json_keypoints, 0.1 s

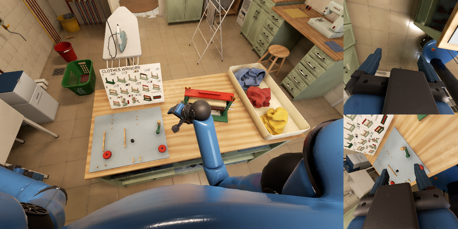R 464 -98 1143, 48 28 -83, -46 -73 -51, 66. L 321 670 977, 0 0 -100, 0 -100 0, 94. Base. Head -10 58. Camera 98 -12 1753, 52 -9 -85, -17 -99 0
{"right": {"points": [407.0, -131.6, 1243.2, 483.7, -66.6, 1164.9, 444.2, -129.2, 1121.3]}, "left": {"points": [321.2, 669.7, 1097.1, 321.1, 612.7, 977.1, 321.1, 726.7, 977.1]}, "base": [0.0, 0.0, 0.000], "head": [-0.173, 1.011]}

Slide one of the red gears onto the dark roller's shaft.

{"right": {"points": [400.5, -103.9, 1239.0, 471.0, -29.8, 1163.0, 443.6, -98.5, 1119.2]}, "left": {"points": [321.3, 669.9, 1096.9, 321.3, 612.9, 976.9, 321.3, 726.9, 976.9]}, "base": [0.0, -0.2, 0.000], "head": [-0.174, 1.011]}
